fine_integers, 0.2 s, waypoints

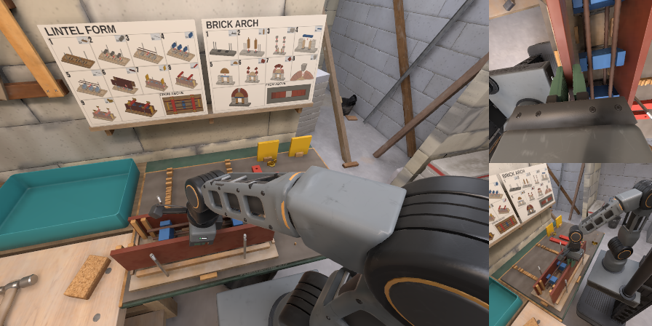R 280 219 180, 0 26 -96, 100 0 0, 12. Base. Head -12 44. Camera 21 150 677, 70 -15 -69, -21 -98 0
27953,21873,18009,-20739,-20838,-2803,1174,0,0,0,-2088,7666

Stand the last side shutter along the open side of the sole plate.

27980,21778,17728,-20748,-20850,-2800,41,-4,1,0,-2085,7664
